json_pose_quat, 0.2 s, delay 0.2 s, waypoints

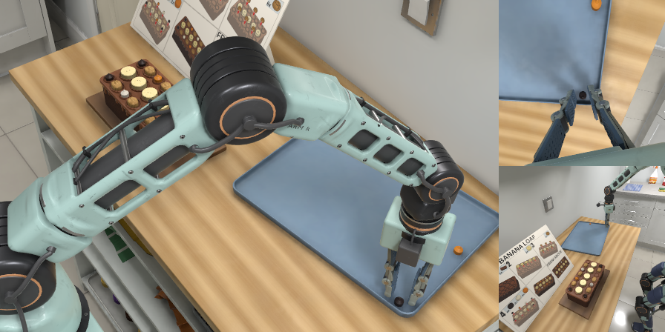R 561 -205 36, 0 -1 -100, 48 -88 1, 26. Base. Camera -61 -625 1066, 41 56 -72, 81 -59 0
{"arm": {"position": [0.561, -0.205, 0.036], "rotation": [0.003, 0.969, 0.246, 0.001], "gripper": 0.026}, "base": [0.000, 0.000, 0.000]}

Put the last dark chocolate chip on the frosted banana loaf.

{"arm": {"position": [0.560, -0.205, 0.029]}, "base": [0.000, 0.001, 0.000]}
